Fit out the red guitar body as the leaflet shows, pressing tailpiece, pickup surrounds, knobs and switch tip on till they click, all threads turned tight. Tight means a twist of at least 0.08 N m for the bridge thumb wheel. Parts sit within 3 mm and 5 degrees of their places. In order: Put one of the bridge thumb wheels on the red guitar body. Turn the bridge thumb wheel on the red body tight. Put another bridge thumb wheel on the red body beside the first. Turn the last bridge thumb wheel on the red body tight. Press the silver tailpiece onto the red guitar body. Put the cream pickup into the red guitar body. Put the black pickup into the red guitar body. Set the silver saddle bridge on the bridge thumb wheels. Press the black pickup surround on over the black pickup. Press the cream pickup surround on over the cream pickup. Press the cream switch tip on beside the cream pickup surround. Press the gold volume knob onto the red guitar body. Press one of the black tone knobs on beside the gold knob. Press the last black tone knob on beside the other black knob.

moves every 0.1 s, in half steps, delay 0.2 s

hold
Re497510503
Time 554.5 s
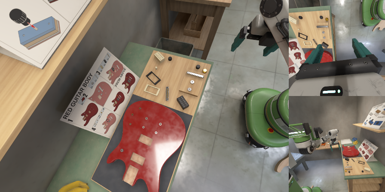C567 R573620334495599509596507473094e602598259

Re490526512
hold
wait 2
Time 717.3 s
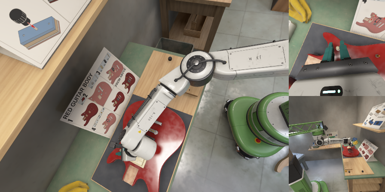C567 R436680251431573496495501600022e525606311

R582488589501544498500
R592504597499548498500e514488558
R594504597499550498500
R596504598499550498500
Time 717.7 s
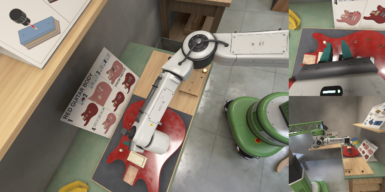C567 R450673266433573513521501598031e526599324

R596504598499550498500
R596506598499550498500
R597506594499550498500
R599506595499550498500
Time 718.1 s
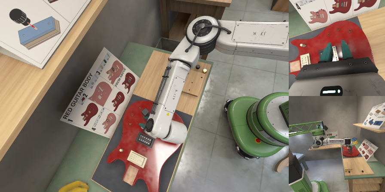C567 R470673286442574534553503585031e530599337

R599506595499548498500e529496550
R599504595499548496500e526480545
R599502595499550496500e525466543
R599504595499550498500e535482550
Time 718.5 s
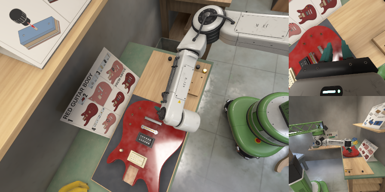C567 R491674306457575550579504561031e537600349

R600504593499550498500e547498560
R602506591499550496500
R600504591499550496500
R600504591499550498500e563486561
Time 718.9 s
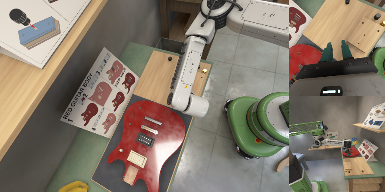C567 R512675325478577560595503530031e545596360

R601506589499550498500e569478562
R601504589499548498500e580488560
R601504587499548498500
R599504586499548498500
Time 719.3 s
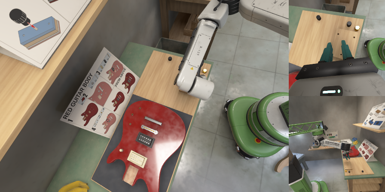C567 R533676344502578563600502495031e559594374

R595512581499546498500
R573538564499536498500
R548560542498524499500
R523560520500512500500
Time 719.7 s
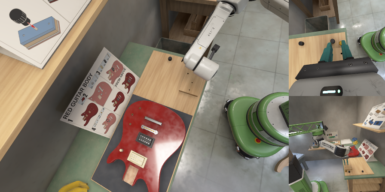C567 R553678361523578558592500462031e580594386

R508546507e513544498
R501526498e511534499
hold
R498500499500500500500
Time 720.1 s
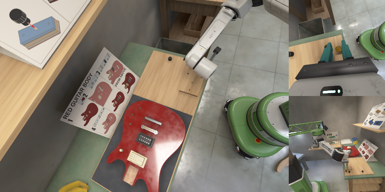C567 R558690365528578555589500455031e587602388

R500500500
hold
hold
hold
R500524500
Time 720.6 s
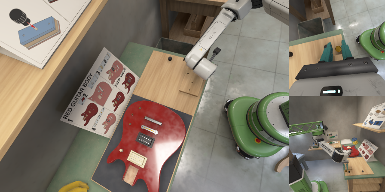C567 R558690365528578555589500455031e588604388

R500546500
R500552500
R502542501500500500469
R502524501
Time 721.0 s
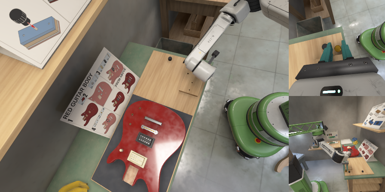C567 R558697365528578555589500455031e587607387

R500508500
hold
hold
hold
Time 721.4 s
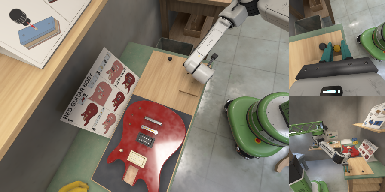C567 R558701365528578555589500455024e587611386

hold
hold
R500474500
R500446500
R495416496500498500500
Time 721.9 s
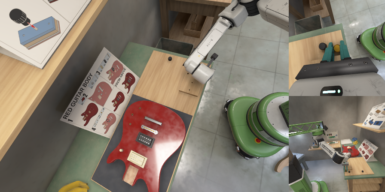C567 R558701365528578555589500455023e587611386

R484400489500492500500
R453412469500476500500
R419440449501462498500
R397468433501452498500
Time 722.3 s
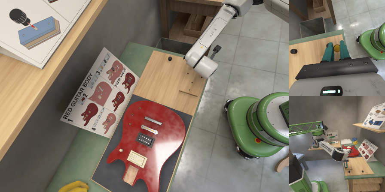C567 R555683364525579556591500459023e587600388

R388486427500448500500
R387496424499446502500
R388498422499446502500
R388498422499444502500
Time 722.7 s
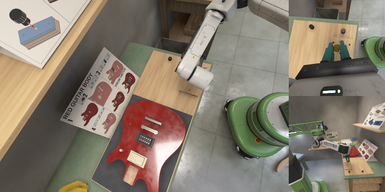C567 R533677350505578562600499493023e568595380

R388496422499444502500
R388496422499446502500
R388496420499446502500
R386496420500444500500
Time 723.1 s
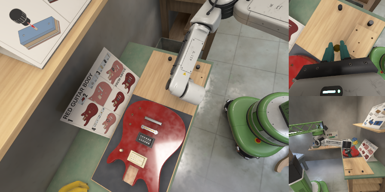C567 R509676333480578559595500533023e552592368

R389496419500444500500
R389496419498446501500
R391496419498446501500
R391496419499444502500
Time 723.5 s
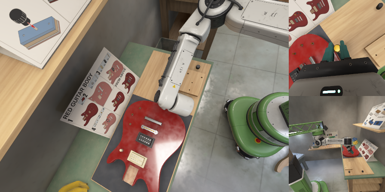C567 R486676316459578547574499567023e541590356

R391496419499444502500
R391496417498446501500e475502457
R394500420498446501500e475506451
R408516431499452502500
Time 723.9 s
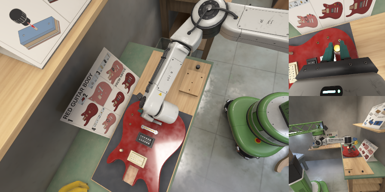C567 R462675298444579527543499590023e534590346

R429534445499464502500
R461542470498478501500
R486540492
R497526503
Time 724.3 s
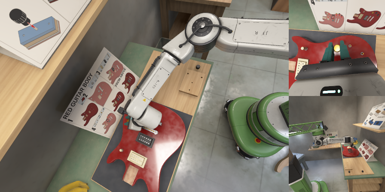C567 R445680284439579509513499599023e529594336

hold
hold
hold
R502500501
hold
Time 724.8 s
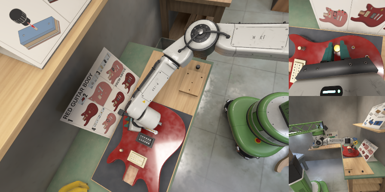C567 R444684284438578507511500599023e529599334

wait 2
R500502500
R499506502
R498510501
R500510500
R501508498
R500506500
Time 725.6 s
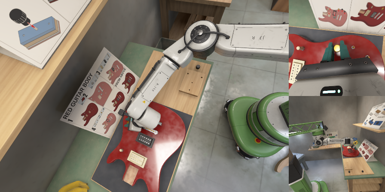C567 R444686284438578507511500599023e529599334

R499508502
R502508501
R502506501
R500502500
